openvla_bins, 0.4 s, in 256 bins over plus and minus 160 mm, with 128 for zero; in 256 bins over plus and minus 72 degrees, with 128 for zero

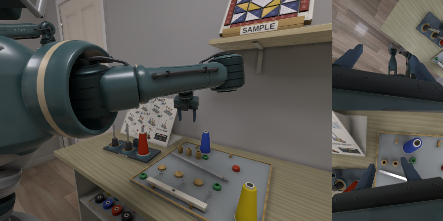R 106 41 809, 12 82 56, 95 8 -31, 60. L -581 -193 828, 1 98 22, 98 3 -19, 110. Base. Camera 1217, -1 -98 -22

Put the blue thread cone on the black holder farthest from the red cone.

188 149 140 128 127 128 139 128 128 128 128 128 128 255 128 128 128
